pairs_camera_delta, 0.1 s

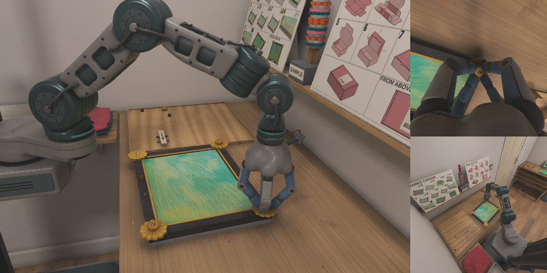R 137 150 754, 0 90 44, -16 43 -89, 18, tips 0 -18 156, 22 0 157, 0 18 156, -16 0 155. Base. Camera 520, 1 -90 -44

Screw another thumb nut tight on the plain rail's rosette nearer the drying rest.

position x=+2 y=+7 z=+2 rotation rx=-0.2 ry=+27.9 rz=+13.6 grip=-15 thumb thumb_x=+0 thumb_y=+28 thumb_z=-18 index index_x=-43 index_y=+0 index_z=-32 middle middle_x=+0 middle_y=-41 middle_z=-33 ring ring_x=+39 ring_y=+0 ring_z=-32 | base forward=+0 left=+0 turn_left=+0.0
